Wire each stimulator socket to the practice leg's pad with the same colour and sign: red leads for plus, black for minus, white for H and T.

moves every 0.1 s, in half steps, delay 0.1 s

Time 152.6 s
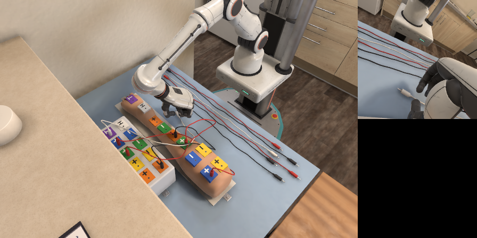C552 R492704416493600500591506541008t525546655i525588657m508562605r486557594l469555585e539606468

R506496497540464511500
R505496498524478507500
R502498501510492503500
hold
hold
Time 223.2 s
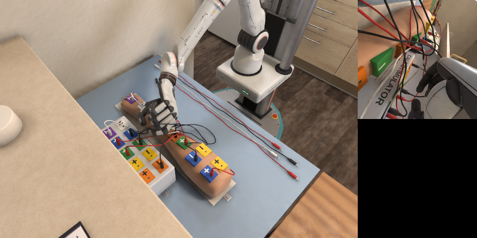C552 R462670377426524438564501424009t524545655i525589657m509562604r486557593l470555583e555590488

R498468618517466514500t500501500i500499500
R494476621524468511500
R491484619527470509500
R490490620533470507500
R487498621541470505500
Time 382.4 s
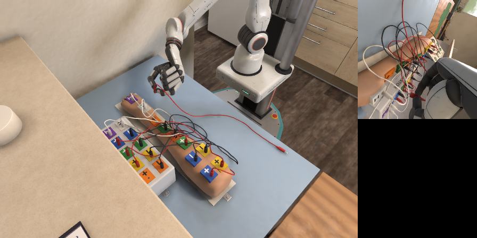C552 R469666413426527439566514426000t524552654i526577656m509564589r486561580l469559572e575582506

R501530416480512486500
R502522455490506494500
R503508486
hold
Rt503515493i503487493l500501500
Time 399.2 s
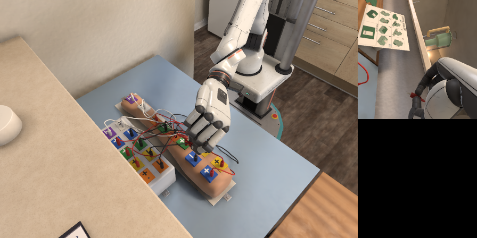C552 R502642335436564457522461411000t525552654i526578657m509564589r486562579l469560572e573586485

R408494480505500540500t502509495i502491495
R390506479508500546500t502511495i502490494
R390520484512500548500t502513494i502488493
R400544494517500547500t502515493i502486492
R416568503519500543500t502517492i503485491
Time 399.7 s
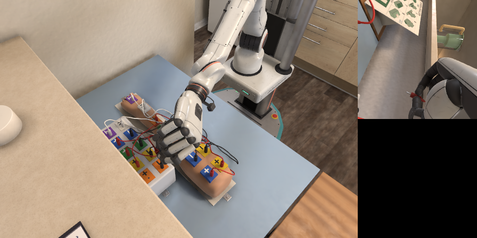C552 R476643330417540461533480408000t525552654i526578657m509564589r486562579l469560572e565591474

R448582510518498533500t503519490i504483489
R479580513515498522500t503518490
R496548511509498512500
R499514506t502516491i503485491
R500498504t503518490i504483490
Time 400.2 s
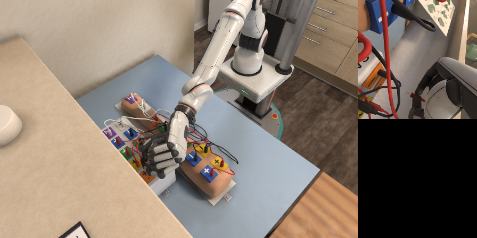C552 R466659332410525464537500407000t525553654i526578656m509564589r486562579l469560572e559597467

Rt502514492i503486492
Rt502510495i502491495m500500498r500501499l500500499
Rt501508496i501493496m500500499
Rl501500500
R503498504m500500501
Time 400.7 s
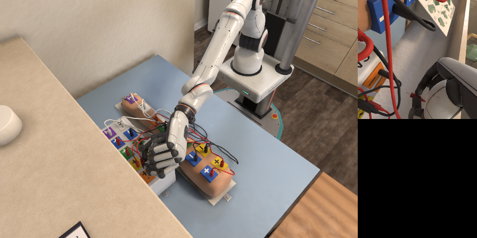C552 R466659332410526464537500407000t525552654i526578657m509564588r486562578l468560571e558597467

Rr500499501l501500501
hold
R501496503
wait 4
R503538499
R506574497498500499500
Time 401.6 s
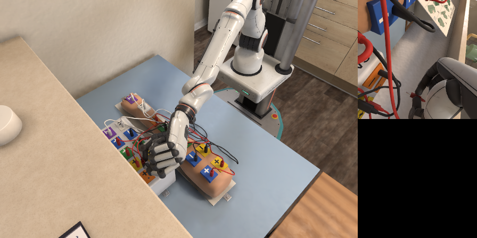C552 R466659332410526464537500407000t525552654i526578657m509564588r486561579l469560572e559597467

R505578498t502509496i502491496
R502548501
R501528503t501512495i502488494
R501518503t500509496i501491495
R501510503
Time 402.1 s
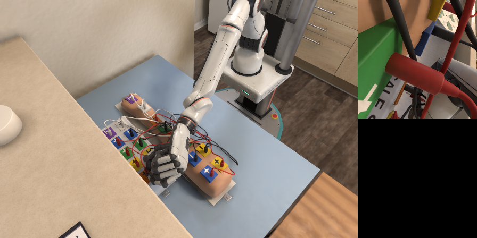C552 R467675331410526464537499407000t525552655i526578657m509564588r486561579l469560572e556601461

R501508503t501509496
hold
hold
R499500502
hold
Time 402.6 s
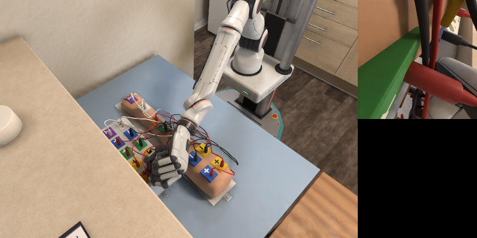C552 R467677331410526464537499407000t524552655i526578657m509564588r486561579l469560572e556602461

Rt501510496i502490495
Rt502514494i503486493m500500501
R501504503t503518491i504482490
R501508503t503521489i504479487
R501512503t504524487i505477485
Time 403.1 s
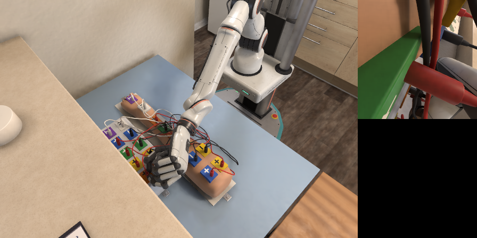C552 R467677331410526464537499407000t524553655i526578657m509564589r486561579l469560572e555602461

R501514503t504525486i505476484
R501512503
R501514503
R500518504
R500520504
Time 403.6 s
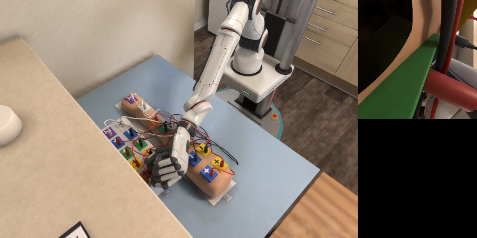C552 R467679331410525464537499407000t524553655i526578657m509564589r486561579l469560572e555603460

R500522504500500500500
R500522504
hold
hold
R500514504t505523487i505477485
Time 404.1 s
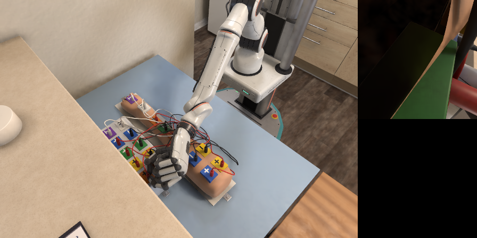C552 R467680331410525464537499407000t523553655i526578657m509564589r486561579l469560572e555603459

R500508504t504522488i504478486
R500504504t503516491i503485490m500499503r500499502l501498503
R502496505t502507497i501494496m500496507r500498506l501499506
R510466510t501495500i499507499m499499510r500495510l501497509
R521428519t501487501i498515499m499499507r500497510
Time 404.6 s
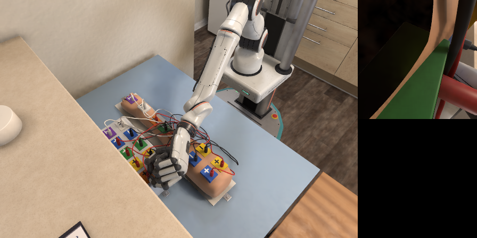C552 R467680331410526464537499407000t524553655i526579657m509561594r486559584l469558576e555603460

R541400533496502503500t500484501i498516499m500500504r500499507
R555406545t500491500i499509500m500500503r500500503l500500502
R566420558499504502500t500498499i500501500m500500503r500500502l500500502
R571430565t500502499m500500505l500500502
R579444572m500500504l501500502
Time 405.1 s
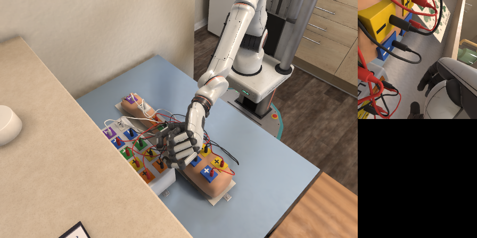C552 R480657342409524465535498407017t524540655i524593656m509562602r486557593l469556583e566591475

R581454576l501499501
R584464579501502498500l501499501
R586470580
R586476580503500499500
R586482580504498497500
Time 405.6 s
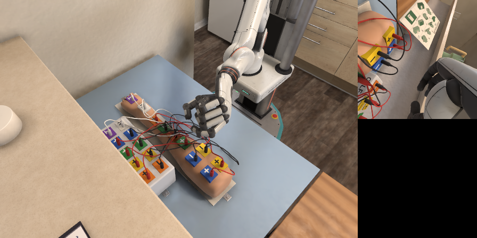C552 R503647363409524465535498406015t524541654i524593656m509562605r486557594l470555584e581582500

R577488575
R565494564501500498500
R538498538501500498500
R511500513
hold
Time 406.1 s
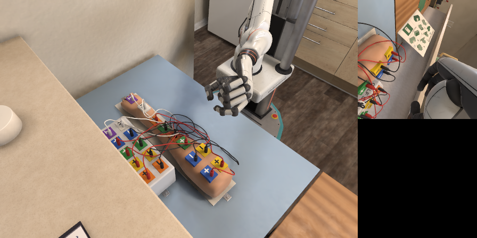C552 R520644378410525464537499407015t524541654i524593656m509562605r486557594l470555584e588583523

hold
hold
hold
R499500502
hold
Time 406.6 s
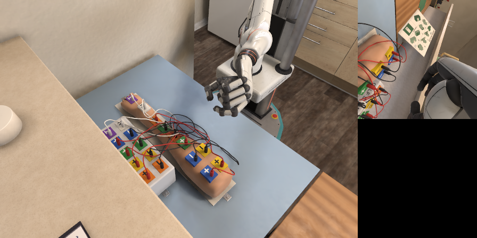C552 R519645378410525464537499407015t524541654i524593656m509562605r486557594l470555584e588583523

R499500502
hold
R499500502
hold
hold
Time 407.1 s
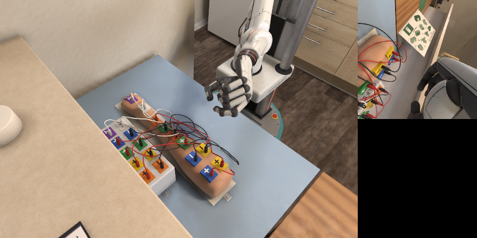C552 R519645378410525464537499407015t524541654i524593656m509562605r486557594l470555584e588583523

done
